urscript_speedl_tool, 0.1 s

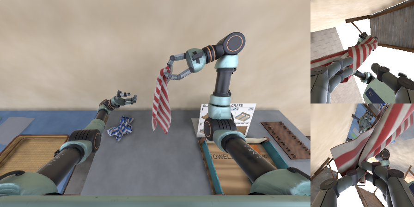R 47 229 379, -92 39 -8, 33 63 -70, 0, tips 0 -3 141, 12 6 144, -12 7 144. L -139 421 434, 85 -52 -13, -53 -80 -28, 34, tips 0 26 146, 12 -25 147, -12 -25 147. Base. Head 0 48. Camera 852, 0 74 67, 100 0 0

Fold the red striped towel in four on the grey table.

speedl(in_tool([-0.021, -0.003, 0.002, 0.00, 0.00, 0.00]), a=5) # right
rq_move(255) # right
set_thumb([0.000, 0.000, 0.000]) # right
set_index([0.000, 0.000, 0.000]) # right
set_middle([0.000, 0.000, 0.000]) # right
speedl(in_tool([-0.005, 0.001, 0.001, -0.07, 0.04, -0.25]), a=5) # left
rq_move(185) # left
set_thumb([0.000, 0.000, 0.000]) # left
set_index([0.000, 0.000, 0.000]) # left
set_middle([0.000, 0.000, 0.000]) # left
set_base([0.000, 0.000, 0.00])
set_head([0.00, 0.00])
